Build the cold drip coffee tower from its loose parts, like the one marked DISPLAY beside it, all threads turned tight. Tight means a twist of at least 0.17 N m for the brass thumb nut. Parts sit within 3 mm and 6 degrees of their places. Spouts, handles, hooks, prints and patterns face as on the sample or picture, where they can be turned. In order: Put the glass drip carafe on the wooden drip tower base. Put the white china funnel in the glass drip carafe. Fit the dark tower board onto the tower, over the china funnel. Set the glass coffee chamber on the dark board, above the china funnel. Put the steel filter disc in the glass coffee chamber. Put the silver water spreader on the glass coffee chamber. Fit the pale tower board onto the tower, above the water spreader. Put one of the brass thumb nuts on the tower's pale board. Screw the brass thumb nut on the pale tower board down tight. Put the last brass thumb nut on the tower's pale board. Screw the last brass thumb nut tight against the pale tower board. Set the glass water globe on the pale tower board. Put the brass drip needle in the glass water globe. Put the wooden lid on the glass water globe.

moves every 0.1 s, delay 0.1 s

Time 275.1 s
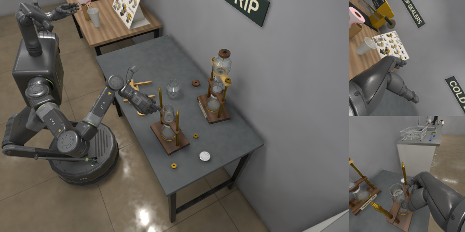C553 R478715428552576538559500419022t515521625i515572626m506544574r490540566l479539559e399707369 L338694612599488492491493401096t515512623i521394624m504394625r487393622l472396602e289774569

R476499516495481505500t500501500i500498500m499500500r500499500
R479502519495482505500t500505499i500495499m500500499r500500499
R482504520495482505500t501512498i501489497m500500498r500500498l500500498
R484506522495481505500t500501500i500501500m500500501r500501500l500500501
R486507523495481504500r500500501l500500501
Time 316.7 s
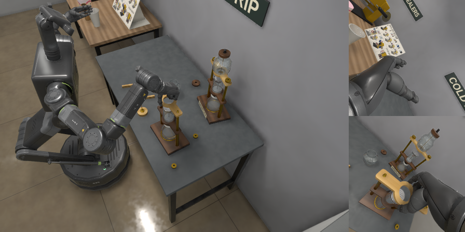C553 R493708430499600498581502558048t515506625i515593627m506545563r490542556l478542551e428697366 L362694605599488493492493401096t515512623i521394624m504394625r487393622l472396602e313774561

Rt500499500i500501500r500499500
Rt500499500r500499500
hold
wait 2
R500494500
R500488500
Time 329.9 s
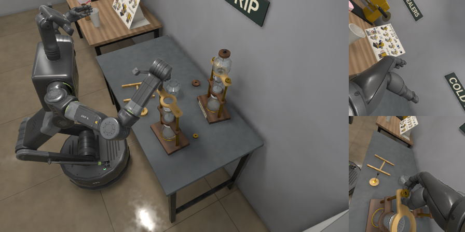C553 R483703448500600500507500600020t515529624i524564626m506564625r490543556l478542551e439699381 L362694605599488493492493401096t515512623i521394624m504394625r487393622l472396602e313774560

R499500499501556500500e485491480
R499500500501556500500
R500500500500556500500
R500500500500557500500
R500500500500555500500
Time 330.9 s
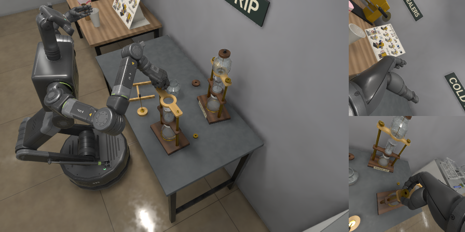C553 R483704448500600500598500482021t515528624i524564626m506564625r490543556l478542551e437685381 L362694605599488493492493401096t515512623i521394624m504394625r487393622l472396602e313774561

Rt500499500i500502500m500502500
Rt500498500i500503500m500502500
Rt500495500i500506500m500505500r500499502l500499501
Ri499505500r500497503l501497503
Ri499503500r500498506l500498505
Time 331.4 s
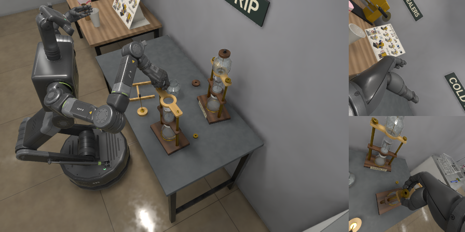C553 R482703448500600500597500477028t515525624i524569626m506568625r490542556l478541551e438684383 L362694605599488493492493401096t515512623i521394624m504394625r487393622l472396602e313774561

Rr500499504
R500500499500494500500r500500503l500500503e496499493
R500500499500483500500r500501504
R500500499500469500500r500500504l501500502
R500500500500458500500
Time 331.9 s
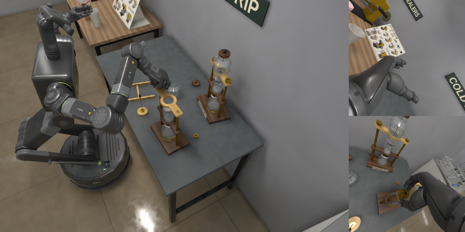C553 R483703448500600500599500487034t515522624i523572626m506571625r490540562l478539556e436684380 L362694605599488493492493401096t515512623i521394624m504394625r487393622l472396602e313774561

R500500499500452500500r500500502l500500502
R500499499500450500500i500499500l500500502
R501499499501450500500e493512488
R501499500501450500500
R501500500500450500500
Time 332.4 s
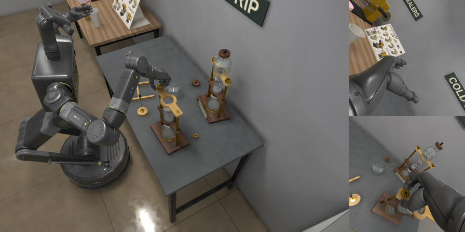C553 R482704448500600500579500562034t515522624i523571626m506571625r490541566l478539559e432691371 L362694605599488493492493401096t515512623i521394624m504394625r487393622l472396602e313774561

R500500501500449499500
R500500500500453499500
R500500500500461500500
R500499500500470500500t500505500i500494500m500495500
R501500500500477500500
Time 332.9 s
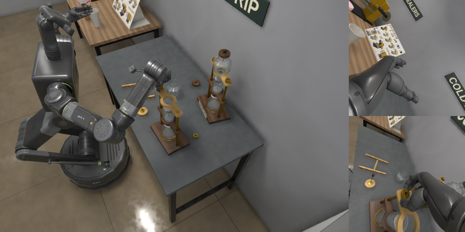C553 R482704448500600500510500600034t515522624i523571626m506571625r490541566l478539559e437695377 L362694605599488493492493401096t515512623i521394624m504394625r487393622l472396602e313774561

R501499499500485500500i500494500m500495500
R500500499500495500500t500504500m500496500
R500499499500502500500t500503499i500496499m500498499e498497497
R500500499500506500500t501506498i500495498m500498498r500500497l501500498
R500499499499512500500t501507498m500497498
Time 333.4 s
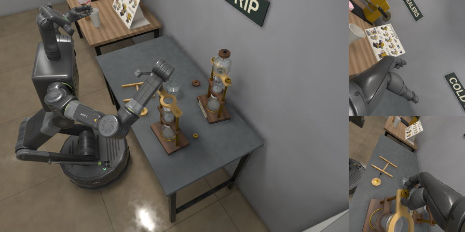C553 R483704448500600501489499599023t515527624i524565626m506565626r490541566l478539559e439695381 L362694605599488493492493401096t515512623i521394624m504394625r487393622l472396602e313774561

R500499499500523500500r500500497l501500497
R500499499500536500500t501507499i499495499r500500497l501500497
R499499499500548500500i499494499
R499499499500554500500t501508498m500496499r500500497l500500498e483490480
R500499499500557500500t501509498i498493498m500495499r500500497l500500498
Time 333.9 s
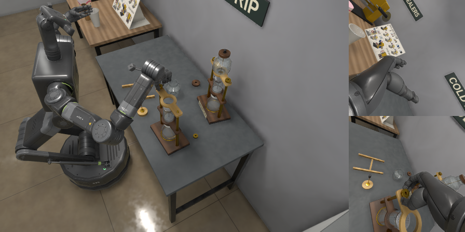C553 R483704448500600500536500593022t515529624i524565626m506565625r490540562l479539555e434695374 L362694605599488493492493401096t515512623i521394624m504394625r487393622l472396602e313774561

R500499500500558500500t501510497i498492497l500500498
R500499500500558500500r500501497l500501498
R500499500500558500500i499492498
R500499500500558500500l500501499e515477527
R500499500500554499500r499501499l500501499e510469529
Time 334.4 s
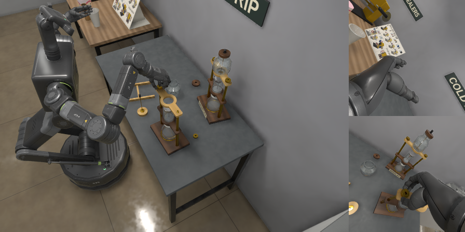C553 R483704448499600500598501522021t515529624i524565625m506564625r491541558l479540552e433687375 L362694605599488493492493401096t515512623i521394624m504394625r487393622l472396602e313774561

R500499500500545499500e504464526
R500499499500532500500t501506499i499497499m500498499e500468521
R501499499500520500500t500501500i500501500m500501500r501499500l500499501
R501499499500510500500t500499500i500501500e499489507
Rt500499500i500502500m500502500
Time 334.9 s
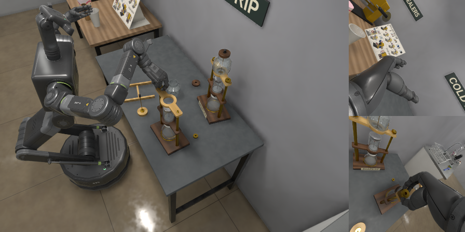C553 R483704448501600500589500455023t515527624i524565626m506565625r490542557l478541552e436674386 L362694605599488493492493401096t515512623i521394624m504394625r487393622l472396602e313774561

Rt500499500i500503500m500502500
Rt500498500i500503500m500503500
Rt501497500i500504500m500504500
Rm500503500
Rt500499500i500503500m500503500r500499502l501500502
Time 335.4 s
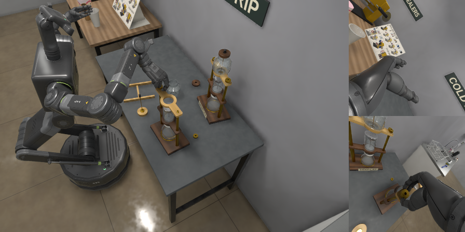C553 R483704448501600500588499452029t515524624i524569626m506568625r491541557l478540552e436672387 L362694605599488493492493401096t515512623i521394624m504394625r487393622l472396602e313774561

R500499499500493500500r499500506l500500503e495497494
R500499499500480500500r499500505e489498483
R499500499500465501500r499499503
R499500499500452501500t500499500r500500502l500500502
R500500499501445500500r500500502
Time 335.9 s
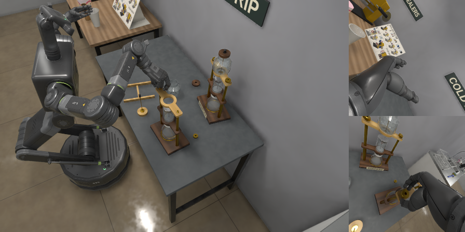C553 R483703448500600500597500476034t515523624i524572626m507571625r490540562l478540555e432672381 L362694605599488493492493401096t515512623i521394624m504394625r487393622l472396602e313774561

R501499499501442500500r500501503
R501500499501442500500r500500502l501500502
R501500500501442499500r500500502
R501500500501442499500e505515499
R501499500500442500500l500500501
